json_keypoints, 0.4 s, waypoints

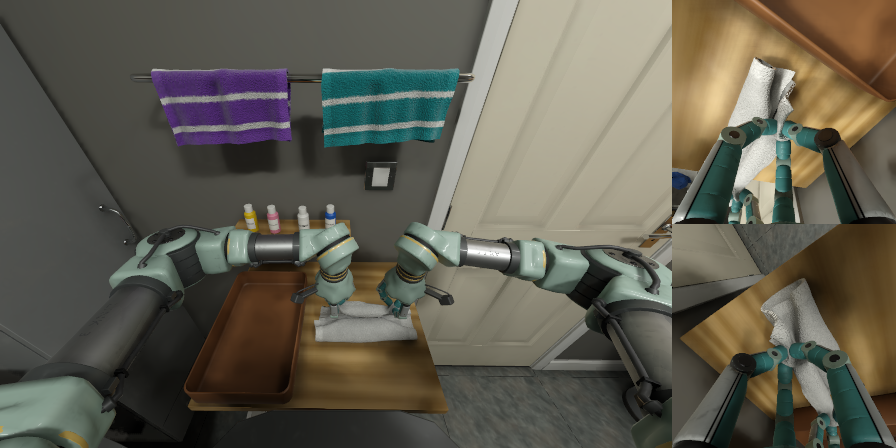R 473 -158 87, 16 1 -99, -48 87 -7, 7, tips 0 -3 146, 11 9 146, -14 9 143. L 475 3 86, 16 0 -99, 51 86 8, 6, tips 0 5 146, 10 -9 146, -12 -8 142. Base. Head 0 35. Camera 115 -1 598, 82 0 -58, 0 -100 0
{"right": {"points": [454.1, -158.6, 205.0, 479.3, -169.4, 87.5, 466.5, -146.1, 85.6], "thumb": [0.0, -3.4, 146.5], "index": [10.9, 9.1, 146.2], "middle": [-13.6, 9.3, 143.3]}, "left": {"points": [455.8, 3.5, 204.9, 481.7, 14.5, 87.5, 468.2, -8.0, 85.4], "thumb": [0.0, 5.1, 146.2], "index": [10.5, -8.9, 146.4], "middle": [-12.4, -7.8, 142.4]}, "base": [0.0, 0.0, 0.000], "head": [0.000, 0.610]}

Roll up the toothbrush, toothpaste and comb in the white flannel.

{"right": {"points": [427.3, -158.6, 189.7, 455.3, -171.3, 72.7, 440.5, -144.3, 70.3], "thumb": [0.0, 18.6, 131.9], "index": [-15.3, -9.0, 125.9], "middle": [3.9, -2.4, 131.5]}, "left": {"points": [429.4, 3.4, 189.7, 457.3, 15.7, 72.7, 442.5, -9.2, 70.2], "thumb": [0.0, -16.1, 132.1], "index": [-16.7, 9.7, 125.7], "middle": [2.8, 1.0, 132.5]}, "base": [-0.4, 0.0, 0.000], "head": [-0.002, 0.610]}
